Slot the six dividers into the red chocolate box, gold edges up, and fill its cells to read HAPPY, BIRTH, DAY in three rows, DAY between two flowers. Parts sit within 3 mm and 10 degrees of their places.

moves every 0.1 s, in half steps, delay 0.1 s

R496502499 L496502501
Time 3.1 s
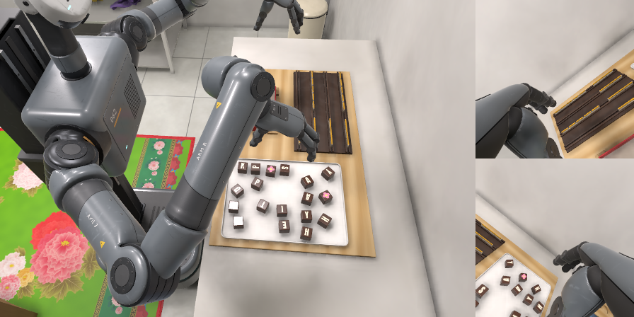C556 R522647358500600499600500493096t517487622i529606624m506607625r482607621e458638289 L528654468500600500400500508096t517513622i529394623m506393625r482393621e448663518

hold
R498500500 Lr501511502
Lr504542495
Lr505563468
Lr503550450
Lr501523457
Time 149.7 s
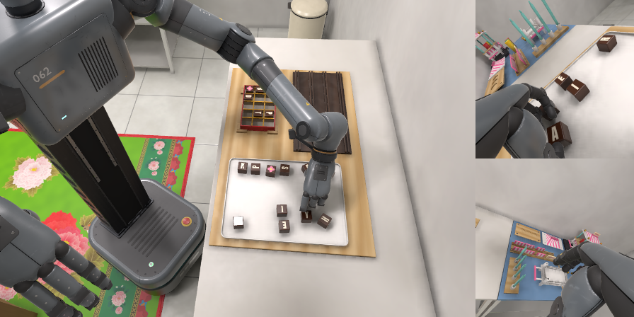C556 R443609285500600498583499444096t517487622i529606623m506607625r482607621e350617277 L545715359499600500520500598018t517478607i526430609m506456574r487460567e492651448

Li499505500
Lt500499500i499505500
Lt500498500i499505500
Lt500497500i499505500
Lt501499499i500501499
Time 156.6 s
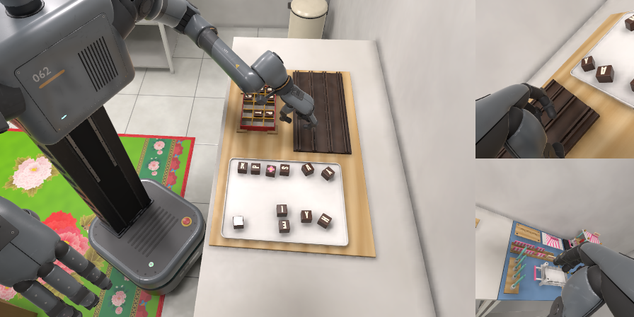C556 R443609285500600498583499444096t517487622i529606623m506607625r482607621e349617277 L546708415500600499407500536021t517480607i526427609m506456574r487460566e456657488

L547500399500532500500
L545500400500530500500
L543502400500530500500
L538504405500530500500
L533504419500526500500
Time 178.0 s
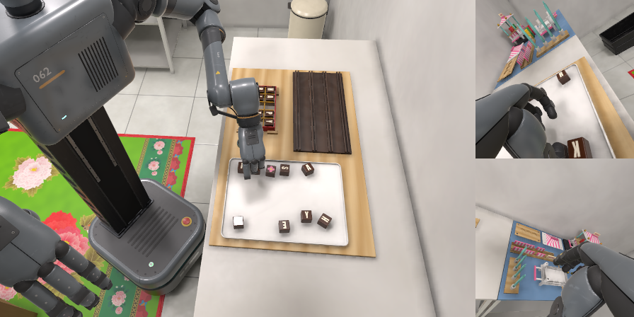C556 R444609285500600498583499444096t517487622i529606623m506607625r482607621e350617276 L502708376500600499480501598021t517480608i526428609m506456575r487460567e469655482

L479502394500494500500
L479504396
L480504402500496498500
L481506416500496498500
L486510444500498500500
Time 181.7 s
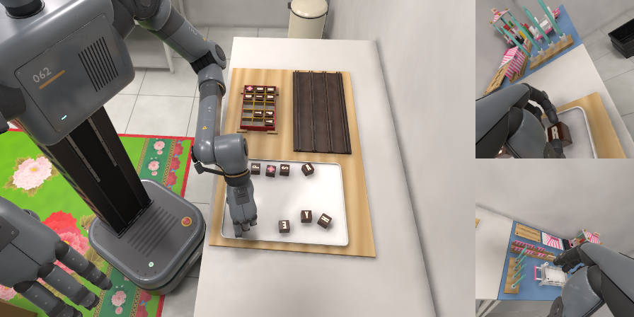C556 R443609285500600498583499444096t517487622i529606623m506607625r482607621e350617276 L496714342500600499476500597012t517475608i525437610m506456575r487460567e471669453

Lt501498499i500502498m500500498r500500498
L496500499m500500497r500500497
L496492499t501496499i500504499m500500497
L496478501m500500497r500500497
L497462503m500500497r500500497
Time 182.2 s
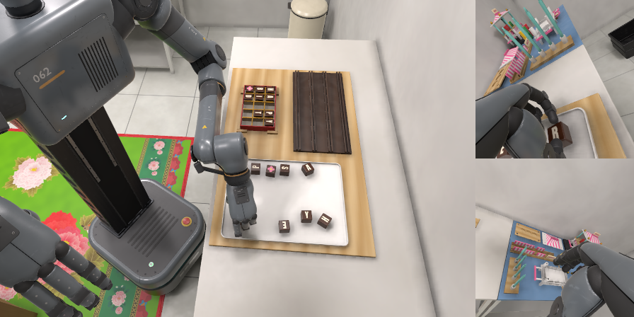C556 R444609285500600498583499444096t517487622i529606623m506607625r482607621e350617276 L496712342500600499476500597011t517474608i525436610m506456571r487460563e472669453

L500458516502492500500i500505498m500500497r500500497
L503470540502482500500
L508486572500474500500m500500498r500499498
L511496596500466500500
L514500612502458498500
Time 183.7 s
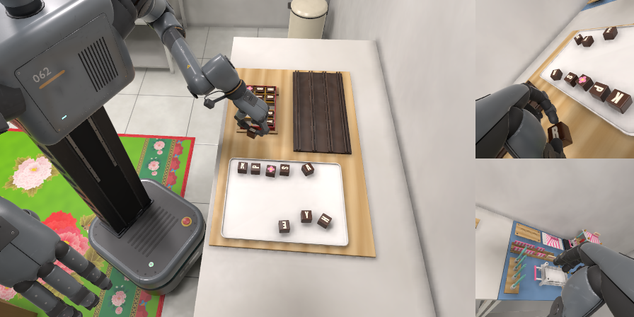C556 R443609285500600498583499444096t517487622i529606623m506607625r482607621e350617276 L510705419499600499405499530011t517474608i525436610m506456567r487459559e426655497

L515502615502456498500
L514504610502458500500
L512508600502462500500
L509512578502470500500
L504516546502480500500
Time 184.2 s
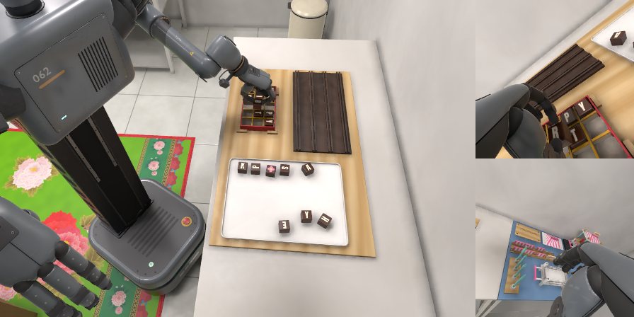C556 R443609285500600498583499444096t517487622i529606623m506607625r482607621e350617276 L514705447500600500400500495011t517474608i525436610m506456567r487459559e411651496

L500516520
L497512505
hold
hold
hold
hold
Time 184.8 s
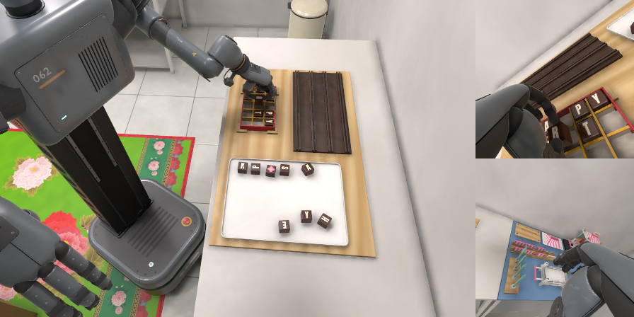C556 R443609285500600498583499444096t517487622i529606623m506607625r482607621e350617276 L515708449500600500400500491011t517474608i525436610m506456567r487459559e410652496

hold
L493504497
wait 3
L496506499
L495514497498502498500
L497526497497504497500
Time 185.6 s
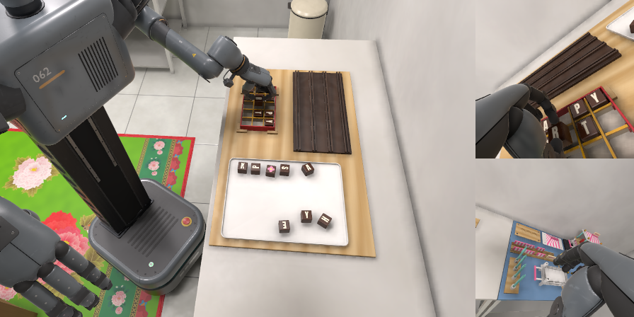C556 R444609285500600498583499444096t517487622i529606623m506607625r482607621e350617276 L515709449500600500400500492011t517474608i525436610m506456567r487459559e410653495

L495534497t500498498i500505497e522510499
L495530497498502498500
L496520499
hold
hold
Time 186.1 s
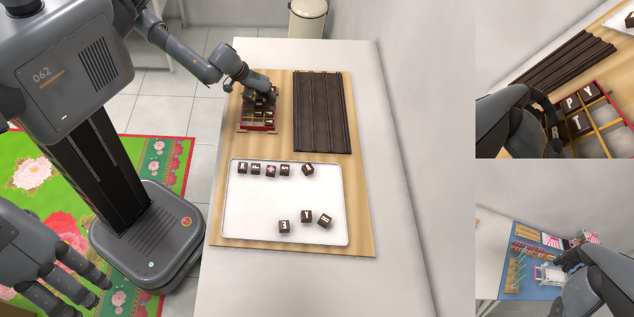C556 R444609285500600498583499444096t517487622i529606623m506607625r482607621e350617276 L515715449501600498400501493011t517474608i525436610m506456567r487459559e409653494

hold
L496502499t500499500i500503499
Lt500500501i500501500
Lt500501500i500499500
Lt500502500i500498500
L496496499t500503499i500497500
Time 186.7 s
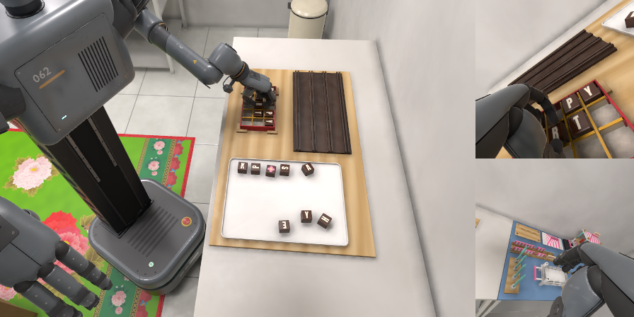C556 R444609285500600498583499444096t517487622i529606623m506607625r482607621e350617276 L515715449502600498400501493013t517475608i526435610m506456567r487459559e409653494

L495488497t500507501i501492500m500500503r500501503
L497478488t500504499m500500505r500501505
L503470475500504500500i500495499m500500506r500501505
L515476448500508500500i500499499r500500504
L525488421502512500500m500500503
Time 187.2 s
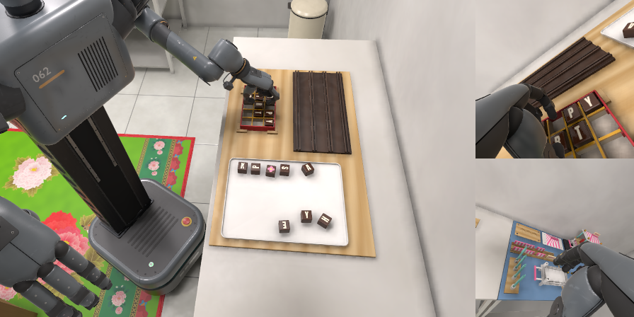C556 R443609285500600498583499444096t517487622i529606623m506607625r482607621e350617276 L517709443502600498400501496021t517480607i526428609m506456573r487460565e414655495

L534498402502514502500r500500502
L536502396500516502500e615542466
L537502391500516500500e614538458
L535500392500516500500
L535500392500516500500
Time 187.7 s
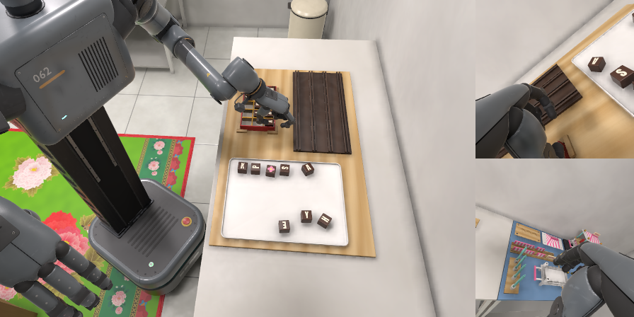C556 R444609285500600498583499444096t517487622i529606623m506607625r482607621e350617276 L528708415500600499401501510021t517480607i526428609m506456575r487460567e439666485

L537500391500516500500
L537502391500516500500
L537502391500516500500
L537500391500518500500
L535500392500518500500
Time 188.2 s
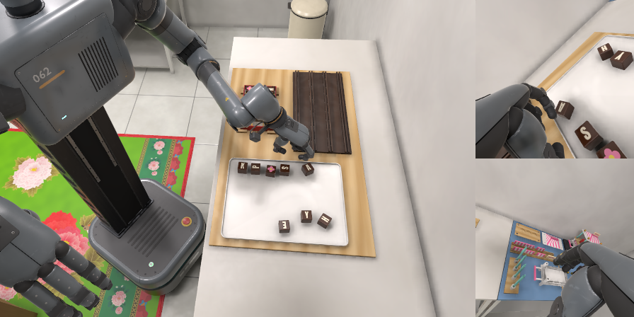C556 R444609285500600498583499444096t517487622i529606623m506607625r482607621e350617276 L539708386500600500403500526021t517480607i526428609m506456575r487460567e460671465

L535500392500516498500
L537500391500516498500
L537500391500516500500
L536500394498516500500e561470413
L533502400498514498500e554466418
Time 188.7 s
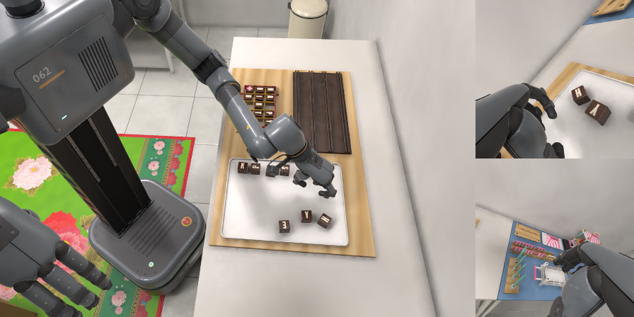C556 R444609285500600498583499444096t517487622i529606623m506607625r482607621e350617277 L550708356499600501408499540021t517480607i526428609m506456575r487460567e475668442

L529506416500512498500
L517510445500510500500
L506512472
L498514490498502498500
L496510499
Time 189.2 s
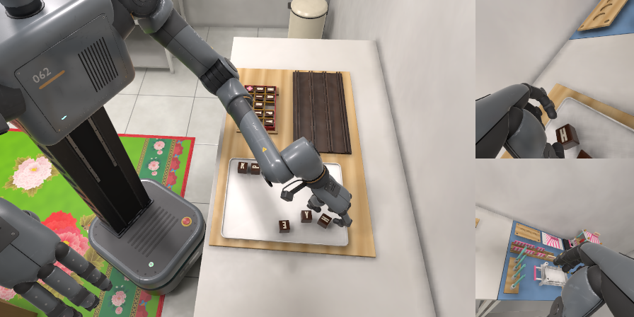C556 R443609284500600498583499444096t517487622i529606623m506607625r482607621e350617277 L555710343500600501412500547021t517480607i526428609m506456575r487460567e480664430

hold
hold
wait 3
L496500501
L497498503
hold
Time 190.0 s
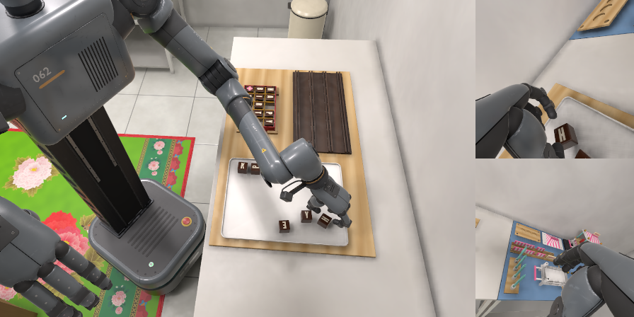C556 R444609285500600498583499444096t517487622i529606623m506607625r482607621e350617276 L555711343500600500412500547021t517480607i526428609m506456575r487460567e480665430

hold
hold
L495504497
L495508495
L495514495
L495520495
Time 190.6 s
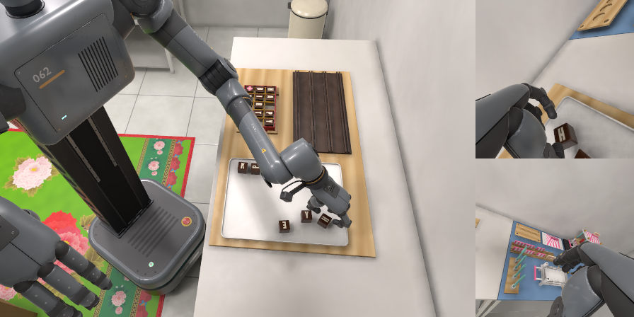C556 R443609285500600498583499444096t517487622i529606623m506607625r482607621e350617276 L555712343500600500412500547021t517480607i526428609m506456575r487460567e480665429

L495516497
L496510499
hold
hold
hold
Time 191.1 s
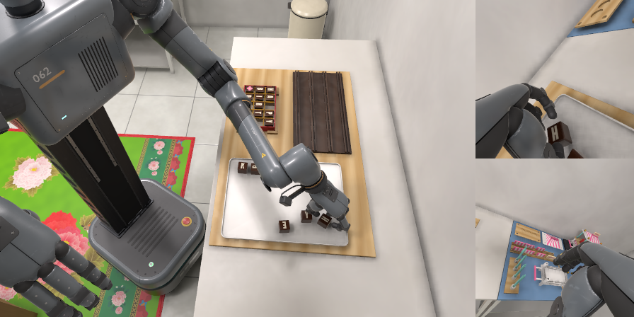C556 R443609285500600498583499444096t517487622i529606623m506607625r482607621e350617276 L555715342500600500412500547021t517480607i526428609m506456575r487460567e479665429

Lt500495500i499505500
hold
Li499505500
Li499505500
Lt500498500i499505500
Lt500498500i499505500
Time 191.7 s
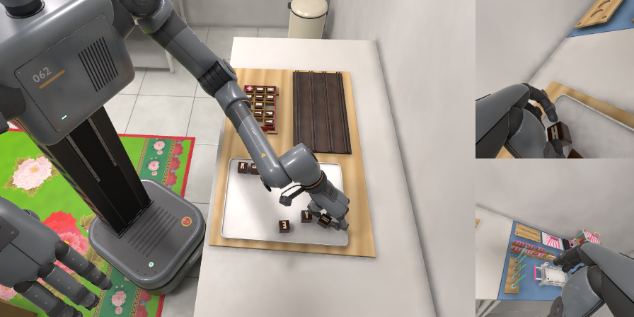C556 R444609285500600498583499444096t517487622i529606623m506607625r482607621e350617276 L555715342500600500412500547012t517475607i526435609m506456575r487460567e479665429

Lt500499500i500501500
Li500502498m500500499r500500499
Lt501498499i500503498m500500497r500500497
Lt501497499i500504498
L496498501m500500497r500500497
